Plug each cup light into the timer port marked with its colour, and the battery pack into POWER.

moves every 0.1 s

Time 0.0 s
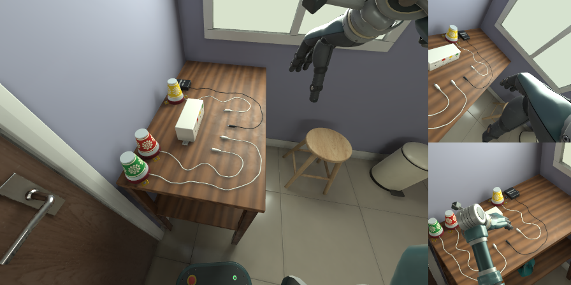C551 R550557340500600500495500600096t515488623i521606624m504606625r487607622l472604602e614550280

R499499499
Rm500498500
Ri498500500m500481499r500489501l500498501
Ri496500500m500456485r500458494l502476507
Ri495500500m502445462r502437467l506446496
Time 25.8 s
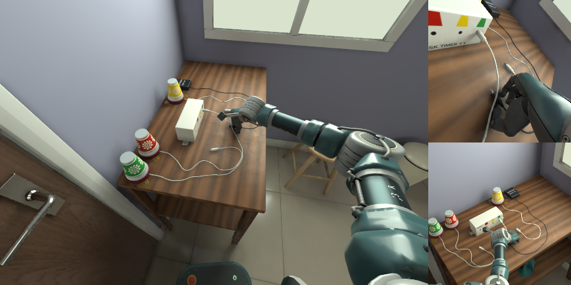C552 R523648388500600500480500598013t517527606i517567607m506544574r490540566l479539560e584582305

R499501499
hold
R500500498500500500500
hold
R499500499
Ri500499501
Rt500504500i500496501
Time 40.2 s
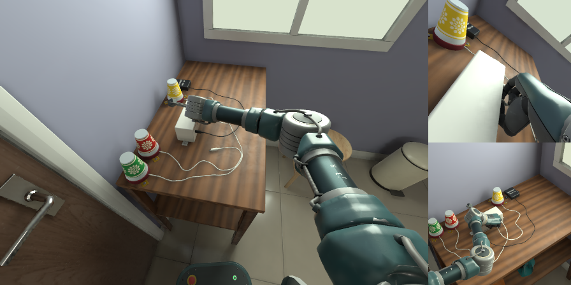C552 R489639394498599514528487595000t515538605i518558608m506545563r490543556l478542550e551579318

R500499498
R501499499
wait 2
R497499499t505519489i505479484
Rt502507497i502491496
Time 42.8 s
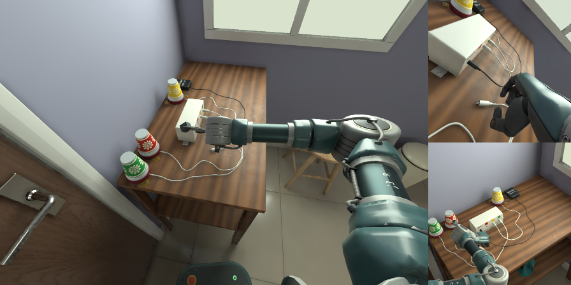C551 R504635354500600500520500598013t517528606i517567608m506544574r490540566l478539559e580575310

hold
hold
R498503501500496500500
R497507502500492500500
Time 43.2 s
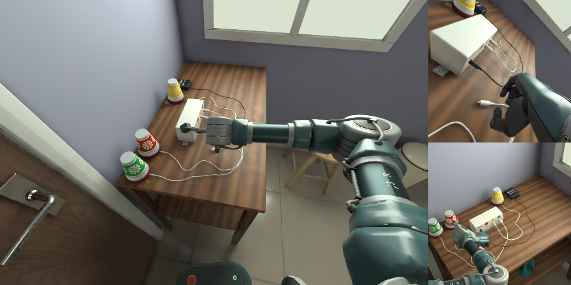C551 R504636355500600500517500599013t517528606i517567608m506544574r490540566l478539559e580575310

R496513503500487500500
R496517503501482500500
R497520502501480500500
R498521501500480500500
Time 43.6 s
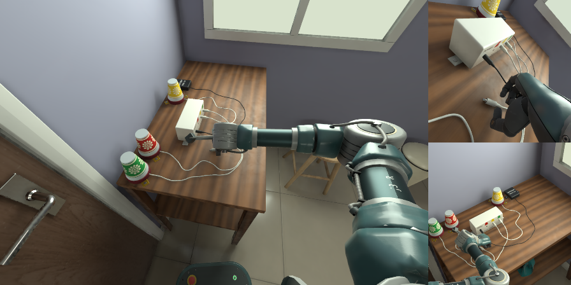C551 R503643356500600500493500600013t517528606i517567608m506544574r490540566l478539559e582576308

R499518501500483500500
R499514500501486500500
R499508499501490500500
R499504499500494500500
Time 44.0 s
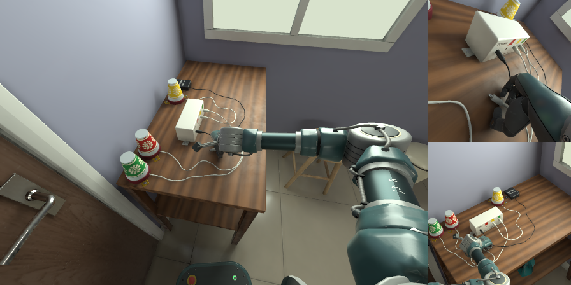C551 R503648356500600501475499597013t517528606i517567607m506544574r490540566l478539559e585577306

hold
hold
hold
R499501498500501500500t500505500i500496500
R499501498500502500500
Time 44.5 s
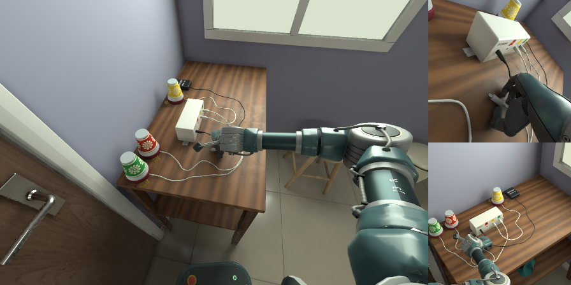C551 R503648357500600501475499597010t517530606i518565607m506544574r490540566l478539559e585577306

Ri500496500
Ri500496501
Ri500496501
Rt500501500i500496500
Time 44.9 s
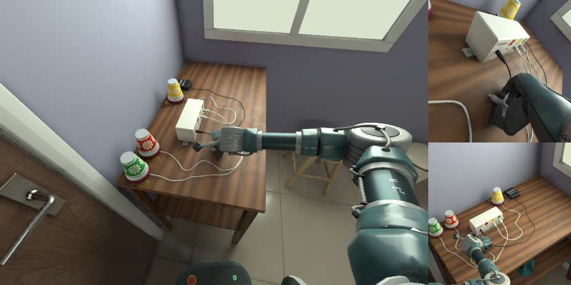C551 R503648357500600501475499597004t517533606i518561608m506544574r490540566l478539559e585577306

Rt500502500i500495500
Rt500503500
R499498498t501500500i500500501
R499495498500501500500t502510495i502490495m500500499r500500499l500501499
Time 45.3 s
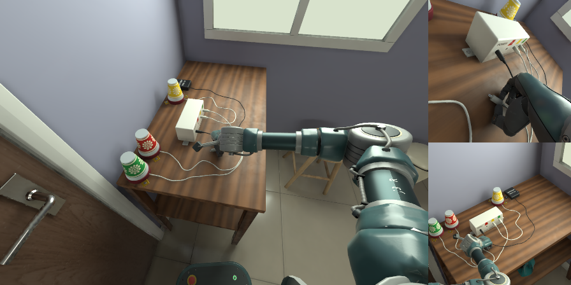C551 R503648356500600500475500597002t517534606i518559608m506544574r490540566l478539559e585577306

R499488499499505500500t503521487i504481487m500500497r500500497l501500497
R499479501499510500500t504527480i506475479l501501497
R497470504499512501500i506476480m500500497r500500497
R497464508499512501500t504526482i506475480m500500497r500500497l501501498
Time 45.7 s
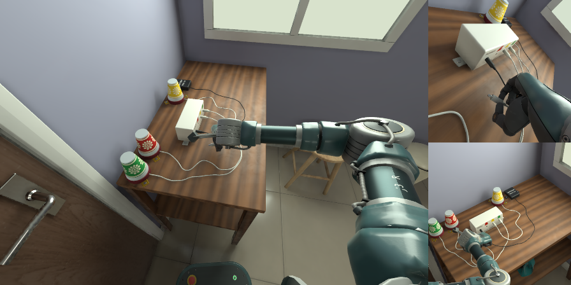C551 R502639357499600499488501599000t518537604i519557607m507544570r490540562l479540556e584574307

R496464518499512501500m500500497l500500498
R495468528499512501500m500500497r500500497l500500498
R492483537498512501500i506474479m500500497l500500498
R491499541498512500500m500500497r500501497l500501498
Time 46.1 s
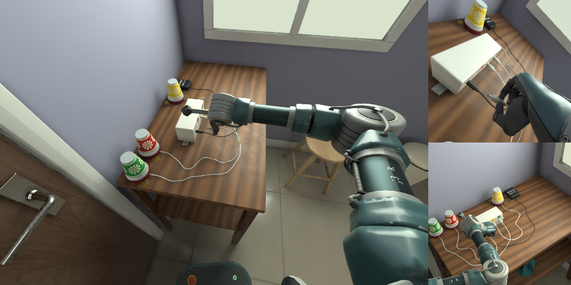C551 R500629370497600497505503600000t517538605i519557608m507544566r490540559l479540553e578569312

R490512537499512500500
R490519528500512500500m500500497r500501498l500501498
R491522517500510501500
R492519509500508501500
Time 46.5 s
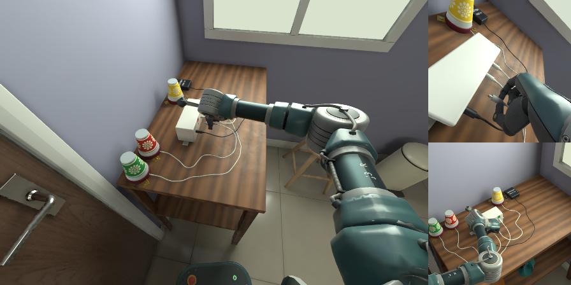C552 R497637380496600496520505598000t517538605i519557608m507544563r490541557l478541551e566573316

R495513503500506500500i506474478m500501499r499501499l500501499
R497506500
R498503499
hold
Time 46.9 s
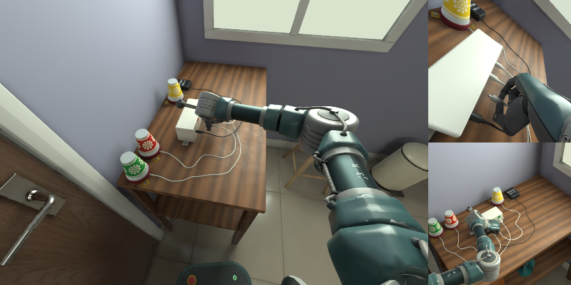C552 R496640381496600496524505597000t517538605i519557607m507545562r490542556l478542551e563575317

hold
R499499499500501500500
hold
hold
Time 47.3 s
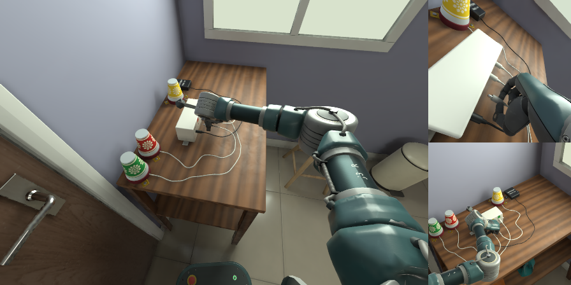C552 R496640381496600496525505597000t517538605i519557607m507545562r490542556l478542551e563575317

R496499500500499501500
R491498501500498501500
R488499501
R488499501
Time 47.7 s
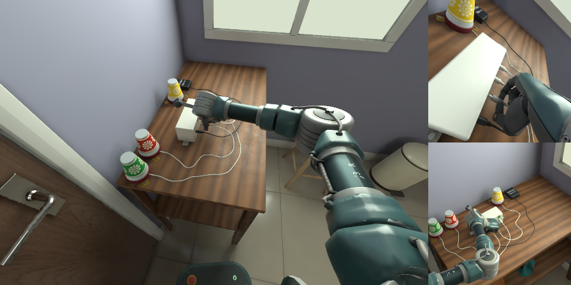C552 R493639382495600496523505597000t517538605i519557607m507545562r490542556l478542551e561575317

R491499500
R492499500
R493499500500502500500
R492499499500504500500
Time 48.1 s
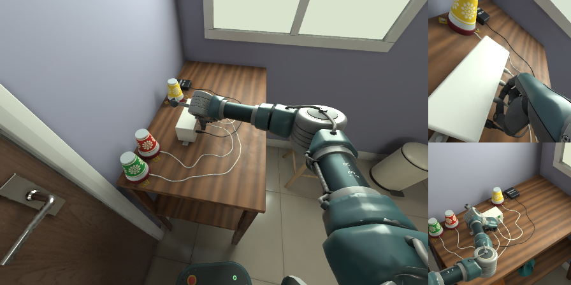C552 R490639382495600496525506597000t517538605i519557608m507545562r490542556l478542551e558575318

R492499498500504500500
R490499498500503500500
R490499498
R489498498
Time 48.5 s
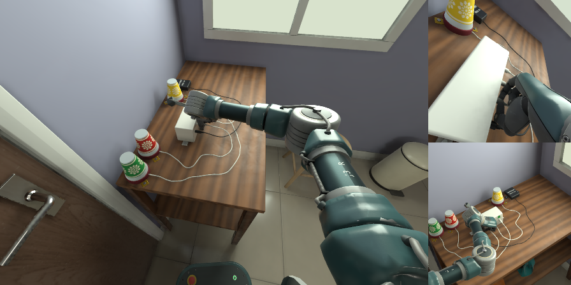C552 R488639382495600496529506595000t516538605i519557608m507545562r490542556l478542551e554575318

R489498498
R490499498
hold
hold
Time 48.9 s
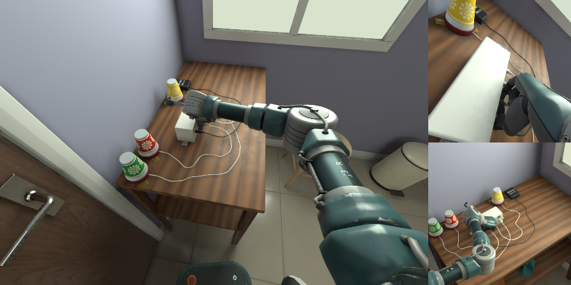C552 R487639382495600496530506595000t515538605i519558608m507545562r490542556l478542551e553575318

R495498498501497500500
R499498498501495500500
R501499498
R502499498
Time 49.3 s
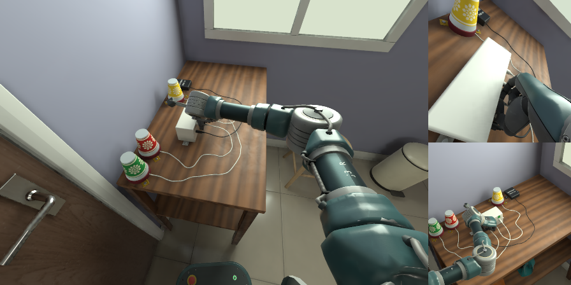C552 R488639382495600496526505596000t516538605i519558608m507545562r490542556l478542551e555575318

R501499498500499500500t507524483r500501499
hold
hold
hold
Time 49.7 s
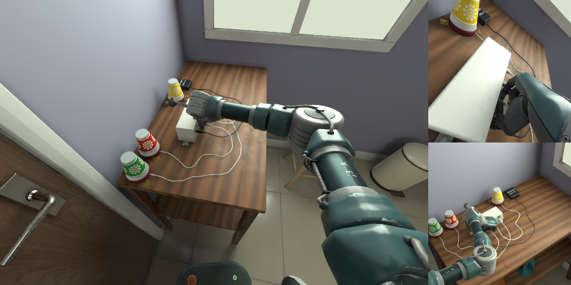C552 R489639382495600496525505597000t518538605i519557607m507545562r490543555l478542551e556575318

R498499499t504520488i505479484
R497499499t501507497i501492496
Rt500499500i500500501
R498499499t500499500i500501500
R499497499t500499499i500501499
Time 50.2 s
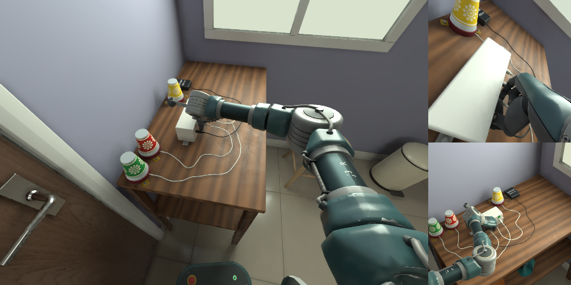C552 R488639382495600496525505597001t517536606i518559609m507545562r490543555l478542551e556575318

R500494499t500498500i500502499
R503487498501499499500t501494500i500505499m500500502r500499502l500499501
R508480497501498499500t500489502i499511499m500499506l501497503
R520477494501498499500t499486501i498513500m500498507r500499505l500499504
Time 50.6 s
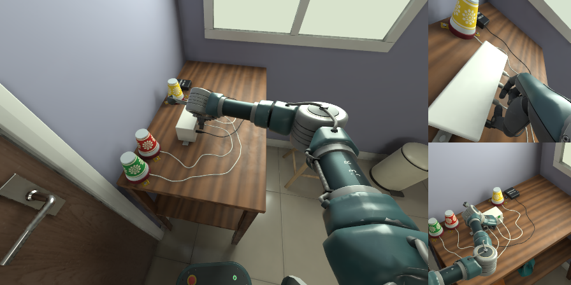C552 R490635382496600497524504597010t518530606i518565607m507544565r490542557l478541552e558573318

R532478490501498498500m500499507l501498504
R543482486501498498500m500500506r500499507l501499505
R547486484501498499500r500499505e547495483
R546491483501498499500r500499503l500500503
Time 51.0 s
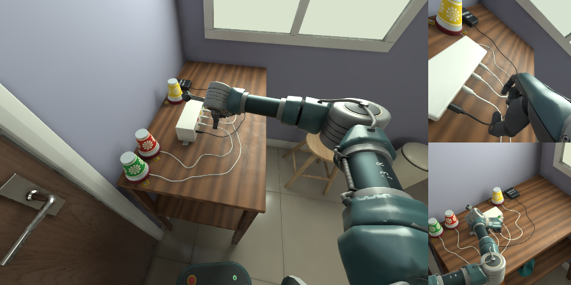C552 R503628378497600498522502598024t517520606i516574608m507543573r490541563l479539557e575568314

R542493484501497498500r500500502
R534494487l500500501
R526496490501498499500r500500501
R515497494
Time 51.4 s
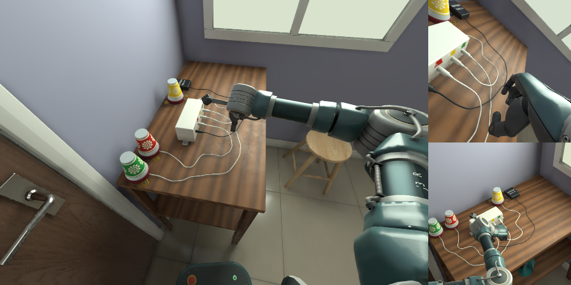C551 R519625373499600500519501598024t517520606i516574608m507543574r490540566l478539559e588567306

R508498496500499499500
R503499498
hold
hold
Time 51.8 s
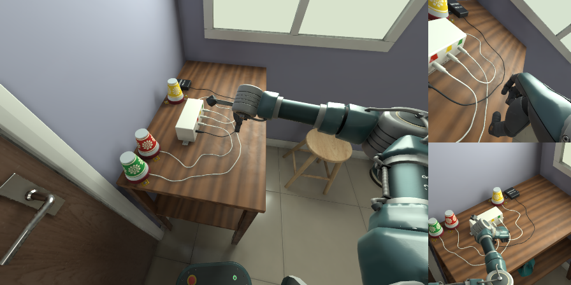C551 R523624372500600500517500598024t517520606i516574608m507543574r490540566l478539559e590566305

Rm500500501
hold
hold
hold
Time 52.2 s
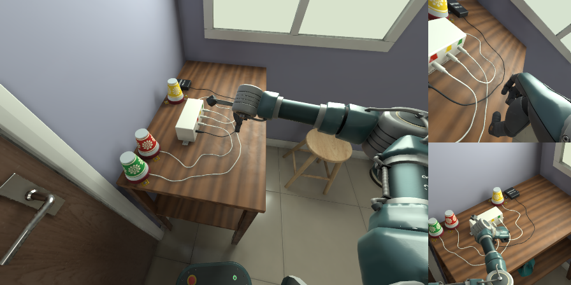C551 R523624372500600500517500598024t517520606i516574608m507543575r490540566l478539559e590566305

hold
hold
hold
hold
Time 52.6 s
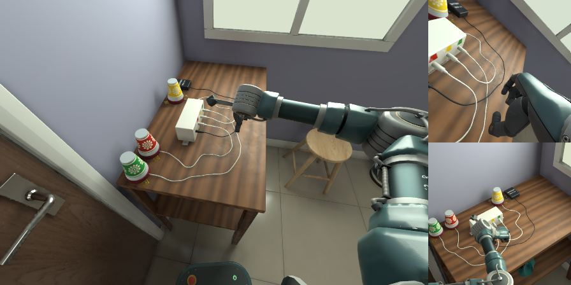C551 R523624372500600500517500598024t517520606i516574608m507543575r490540566l478539559e590566305

done
